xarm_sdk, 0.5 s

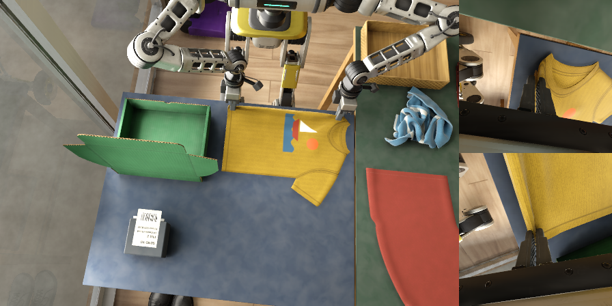R 308 -114 24, 29 -1 -96, 96 -2 29, 4. L 317 271 24, 29 0 -96, 96 -1 29, 4. Base. Camera 855 -78 1220, -29 -3 -96, -8 100 0
right.set_servo_cartesian([308.0, -113.5, 24.3, 163.0, -0.1, 88.6])
right.set_gripper_position(31)
left.set_servo_cartesian([317.5, 271.4, 24.1, 163.1, 0.0, 89.2])
left.set_gripper_position(34)
base.move(0.0, 0.0, 0.0)

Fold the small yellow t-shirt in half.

right.set_servo_cartesian([307.9, -113.4, 24.4, 163.0, 0.0, 88.6])
right.set_gripper_position(109)
left.set_servo_cartesian([316.8, 271.7, 25.2, 163.1, -0.1, 89.1])
left.set_gripper_position(111)
